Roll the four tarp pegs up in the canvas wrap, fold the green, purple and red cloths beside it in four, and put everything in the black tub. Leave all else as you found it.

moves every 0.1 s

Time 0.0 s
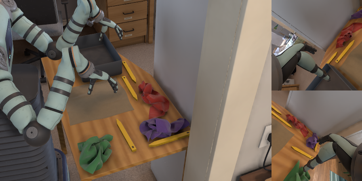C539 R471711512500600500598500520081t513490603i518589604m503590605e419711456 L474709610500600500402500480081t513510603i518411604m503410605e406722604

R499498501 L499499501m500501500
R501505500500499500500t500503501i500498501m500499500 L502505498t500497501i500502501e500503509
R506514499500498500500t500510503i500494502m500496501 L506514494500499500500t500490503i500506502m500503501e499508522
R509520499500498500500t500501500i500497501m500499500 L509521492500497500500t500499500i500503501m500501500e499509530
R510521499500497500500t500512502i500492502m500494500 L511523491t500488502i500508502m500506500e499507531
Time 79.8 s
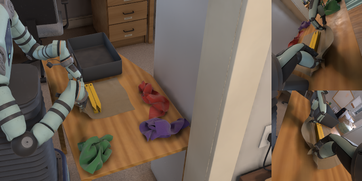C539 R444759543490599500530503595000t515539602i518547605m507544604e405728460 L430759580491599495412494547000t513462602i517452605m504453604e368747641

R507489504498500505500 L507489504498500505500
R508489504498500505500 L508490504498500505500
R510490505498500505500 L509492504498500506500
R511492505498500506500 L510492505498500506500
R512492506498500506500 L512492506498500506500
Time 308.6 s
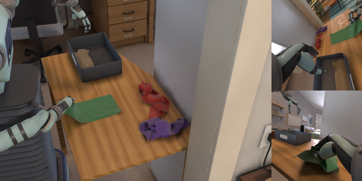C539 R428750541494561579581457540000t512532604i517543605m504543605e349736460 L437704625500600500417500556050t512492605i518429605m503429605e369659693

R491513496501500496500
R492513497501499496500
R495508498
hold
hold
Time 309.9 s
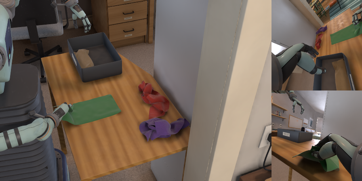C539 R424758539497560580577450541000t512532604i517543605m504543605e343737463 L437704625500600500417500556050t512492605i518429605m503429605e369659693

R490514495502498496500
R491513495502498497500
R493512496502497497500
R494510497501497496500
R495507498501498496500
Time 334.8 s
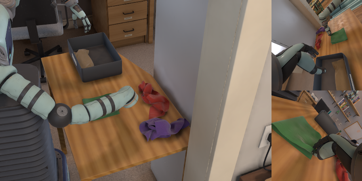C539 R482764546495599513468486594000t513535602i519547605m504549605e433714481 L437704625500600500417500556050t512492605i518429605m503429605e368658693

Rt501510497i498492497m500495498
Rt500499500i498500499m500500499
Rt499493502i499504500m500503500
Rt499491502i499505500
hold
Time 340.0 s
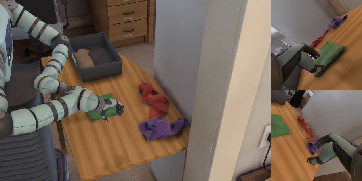C539 R481732499514599510579483559044t513511604i518568605m503568605e401680435 L444758550536593511411538474032t513483605i518438605m504438605e411718614

hold
L499503500
L499508499t500501500e497503497
L500509499e496505497
L501508499e497504498
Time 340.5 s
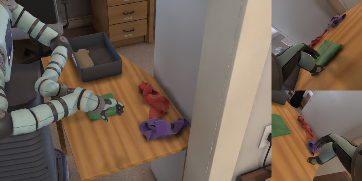C539 R481732499514599510579483559044t513511604i518568605m503568605e401680435 L445761550536593511411538474033t513484605i518438605m504438605e410719613

L501507500e497504498
L501505500i500499500m500499500e497504499
L501503501e498503499
L502502501t500499500i500501500m500501500e498503500
L504501502i500501500m500501500e499502500
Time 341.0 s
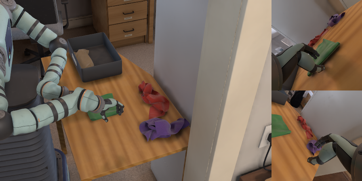C539 R481732499514599510579483559044t513511604i518568605m503568605e401680435 L446764550536593511411537474033t513483605i518438605m504438605e408722613

L504500502t500498500i500502500m500502500e500500501
L505499503t500495500i500503500m500501500
L505499503t500491499i500506499m500502500
L504499503t501485497i500510498m500505499
L502500503t500499500i500502500m500504500
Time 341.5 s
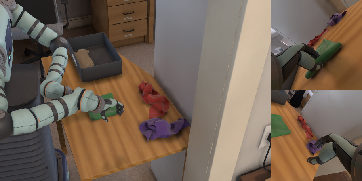C539 R481732499514599510579483559044t513511604i518568605m503568605e401680435 L449765551536593511411537474016t513472603i518446604m504442605e409721614

L501500502t500497500i500502500m500502500
L501499502t501492497i500506498m500503499
L501499501t502483494i500512496m500506498
L501499501t501485494
L500499501m500504499
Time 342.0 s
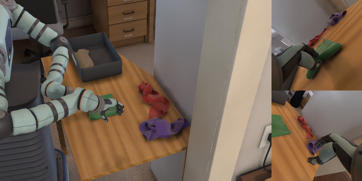C539 R481732499514599510579483559044t513511604i518568605m503568605e401680435 L450765551536593511411538474003t514465601i518451603m504448603e409721614

Lt500493498i499505499m500502500
Lt500496499i499504499m500501500
Lt500491497i499507498m500503500
L499499501i500508498
Lt501489496i500509497m500503499
Lt501488496m500504499
Lt501488495i499510497
Lt501487495
Li499511496m500505498
Li500511496
Lt501486494
hold
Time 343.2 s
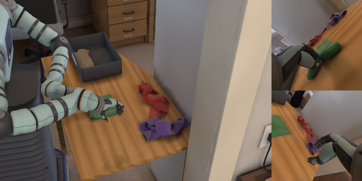C539 R481732499514599510579483559044t513511604i518568605m503568605e401680435 L450765551536593511411538474001t514465603i518452605m503450604e409720614

L499499501
hold
Li499511496
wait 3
L501491502i500512495m501505498
L504483502499500501500
L506479503t501485494
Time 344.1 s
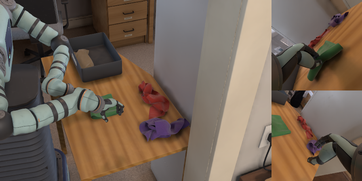C539 R481732499514599510579483559044t513511604i518568605m503568605e401680435 L452761552535593510411536474001t514465603i517452605m504451604e410720615

L506478504500500501500e507491503
L508476504500500501500e508489503
L509474504500500502500e507489504
L510472506e507489505
L512470507499500501500e508487506
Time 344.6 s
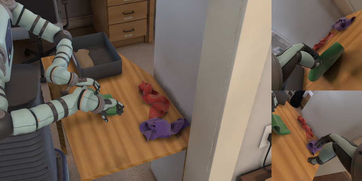C539 R481732499514599510579483559044t513511604i518568605m503568605e401680435 L457748554532594510410534474001t514465603i517452605m504451604e414715618

L515468509499500501500e509485507
L515467510500500501500e510483507
L514468512500500501500e509484508
L512469512499500501500e507486508
L509472514e505488509
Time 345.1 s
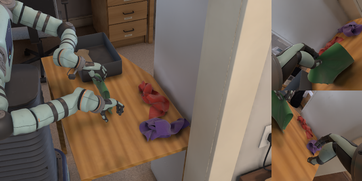C539 R481732499514599510579483559044t513511604i518568605m503568605e401680435 L465731560530595509409531473001t514465603i517452605m504451604e418707623

L506474516500499500500e504490510
L504475519
L503476523
L501476525
L500478527
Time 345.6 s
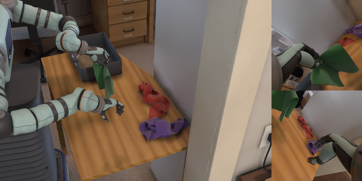C539 R481732499514599510579483559044t513511604i518568605m503568605e401680435 L467718571530595509409531473001t514465603i517452605m504451604e419703631

L499481529501499500500e498493522
L498483530e497493523
L498486530500499500500e496495524
L498490529e494497524
L497493529500499500500e492498524
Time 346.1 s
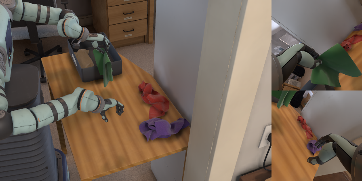C539 R481732499514599510579483559044t513511604i518568605m503568605e401680435 L467712587529595509409531472001t514465603i517452605m504451604e417700645

L496494531e490498525
L496496532e489498527
L496496533500499500500
L496497534
L495497535
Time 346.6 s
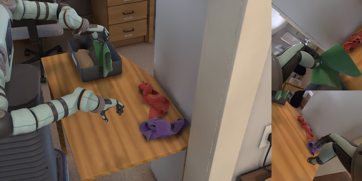C539 R481732499514599510579483559044t513511604i518568605m503568605e401680434 L466710605529595509410531471001t514465603i518452605m504451604e410700660

L494496535501499500500
L494496536
L494497536500499500500
L494498535
L494498534500499500500
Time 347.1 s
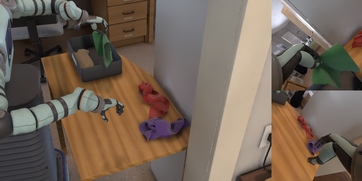C539 R481732499514599510579483559044t513511604i518568605m503568605e401680434 L463709624529595510410531470001t514465603i518452605m504451604e397698675

L494498534
L494498532500499500500
L493498531
L493499529500499500500
L493499528
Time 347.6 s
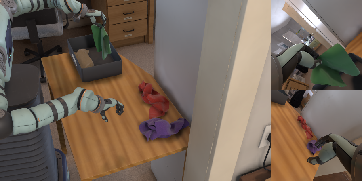C539 R481732499514599510579483559044t513511604i518568605m503568605e401680434 L460709640529595510410531468001t514465603i518452605m504451604e383695686

L493499527501499500500e476490514
L494500527
L494501526500499500500
L493501526
L493501525500499500500
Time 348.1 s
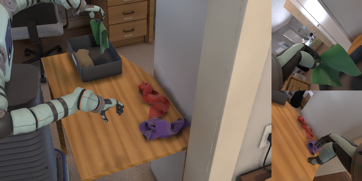C539 R481732499514599510579483559044t513511604i518568605m503568605e401680435 L457710656529595511411531467001t514465603i518452605m504451604e370689693

L493502524
L493503523
L493503523500499500500
L493503522
L493503520
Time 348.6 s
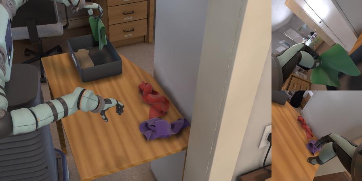C539 R481732499514599510579483559044t513511604i518568605m503568605e401680435 L454712668529595511411531466001t514465603i518452605m504451604e358685696

L495501512
hold
hold
hold
hold
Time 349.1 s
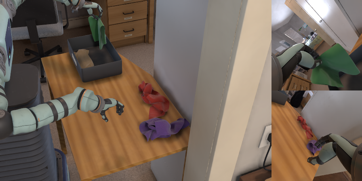C539 R481732499514599510579483559044t513511604i518568605m503568605e401680435 L453713670529595511411531466001t514465603i518452605m504451604e355683696

hold
hold
hold
L499499500
hold
